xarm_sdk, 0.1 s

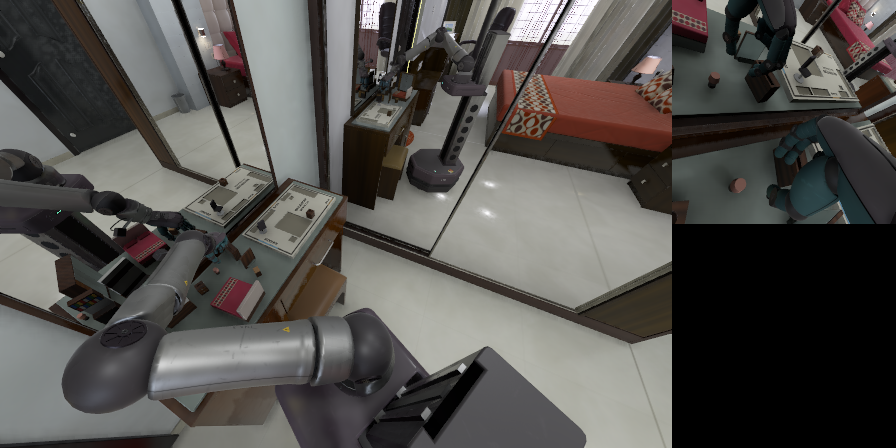R 628 169 89, 0 -1 -100, 95 -32 0, 32, tips 14 23 124, 23 70 126, 6 71 125, -10 40 66, -21 39 59. Base. Head -38 48. Camera 4 108 775, 53 -41 -75, -61 -79 0
arm.set_servo_cartesian([628.2, 168.6, 89.0, 179.8, 0.5, 71.4])
arm.set_gripper_position(286)
arm.move_thumb(14.4, 23.2, 123.9)
arm.move_index(23.5, 70.4, 125.5)
arm.move_middle(5.8, 70.5, 125.1)
arm.move_ring(-9.7, 39.9, 65.7)
arm.move_little(-21.5, 39.3, 59.3)
base.move(0.0, 0.0, 0.0)
head.move(-37.6, 48.3)

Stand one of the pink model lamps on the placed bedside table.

arm.set_servo_cartesian([617.7, 196.2, 68.1, 180.2, 0.0, 67.4])
arm.set_gripper_position(288)
arm.move_thumb(14.5, 23.6, 123.9)
arm.move_index(23.6, 69.8, 125.5)
arm.move_middle(5.8, 70.6, 125.1)
arm.move_ring(-9.8, 40.6, 65.2)
arm.move_little(-20.7, 39.4, 59.4)
base.move(-0.2, -0.2, 0.0)
head.move(-37.5, 48.3)
